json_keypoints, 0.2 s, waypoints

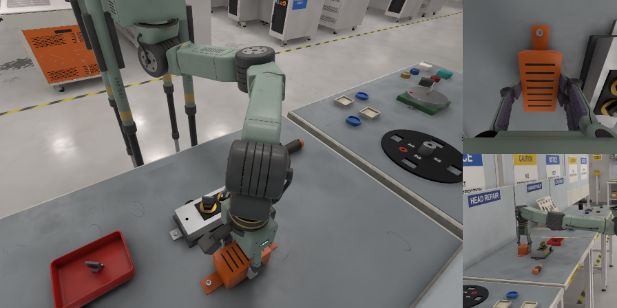R 846 -114 36, 0 0 -100, -100 1 0, 56. Base. Camera 1000 -266 499, -60 44 -67, 56 83 4
{"arm": {"points": [846.3, -113.6, 155.8, 883.6, -113.9, 35.7, 808.0, -113.4, 36.0]}, "base": [0.0, 0.0, 0.000]}

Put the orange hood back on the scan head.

{"arm": {"points": [846.5, -113.6, 155.8, 880.9, -113.8, 35.7, 811.0, -113.3, 36.0]}, "base": [0.1, 0.0, 0.000]}
